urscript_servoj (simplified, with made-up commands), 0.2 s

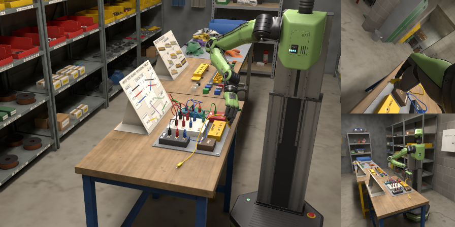R joints -50 53 139 -34 27, 293 -245 912, 27 -10 -96, 87 46 19, 2, tips 12 34 124, 17 56 126, 6 45 62, -10 43 55. Torso joints 778. Base. Camera 1945 169 1676, -84 -36 -40, -40 92 1
servoj([-0.8740, 0.9320, 2.4197, -0.5999, 0.4664])
rq_move(250)
set_thumb([0.012, 0.034, 0.124])
set_index([0.017, 0.056, 0.126])
set_middle([0.006, 0.045, 0.062])
set_ring([-0.010, 0.043, 0.055])
set_torso([0.778])
set_base([0.000, 0.000, 0.0000])

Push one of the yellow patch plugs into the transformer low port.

servoj([-0.8504, 0.9663, 2.4111, -0.5943, 0.4151])
rq_move(254)
set_thumb([0.015, 0.046, 0.121])
set_index([0.018, 0.045, 0.122])
set_ring([-0.010, 0.043, 0.056])
set_base([0.000, 0.000, 0.0005])
